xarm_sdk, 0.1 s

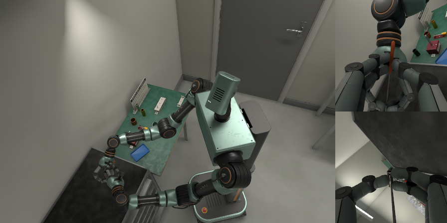R 730 17 313, 48 73 -48, -71 0 -71, 2, tips 0 -11 130, 12 8 131, -12 9 131. L 645 -24 389, 24 -94 -24, -70 0 -72, 0, tips 0 9 145, 12 -8 146, -12 -9 147. Base. Camera 292 513 1533, -1 -58 -81, -98 18 -12
right.set_servo_cartesian([729.6, 16.7, 312.7, -124.3, 31.2, -52.8])
right.set_gripper_position(15)
right.move_thumb(0.0, -11.0, 129.9)
right.move_index(11.5, 8.2, 131.2)
right.move_middle(-11.5, 8.6, 131.1)
left.set_servo_cartesian([644.9, -24.5, 388.9, -108.3, -40.9, -153.5])
left.set_gripper_position(1)
left.move_thumb(0.0, 8.8, 145.2)
left.move_index(11.5, -8.1, 146.3)
left.move_middle(-11.5, -8.9, 146.7)
base.move(0.0, 0.0, 0.0)

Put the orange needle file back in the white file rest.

right.set_servo_cartesian([729.7, 16.8, 313.0, -124.3, 31.1, -52.8])
right.set_gripper_position(3)
right.move_thumb(0.0, -4.2, 125.8)
right.move_index(11.5, 1.3, 127.2)
right.move_middle(-11.5, 4.5, 128.6)
left.set_servo_cartesian([646.6, -25.7, 388.7, -108.4, -41.0, -153.5])
left.set_gripper_position(0)
left.move_thumb(0.0, -5.6, 138.3)
left.move_index(11.5, 2.1, 141.9)
left.move_middle(-11.5, 3.1, 141.0)
base.move(0.2, 0.0, 0.0)
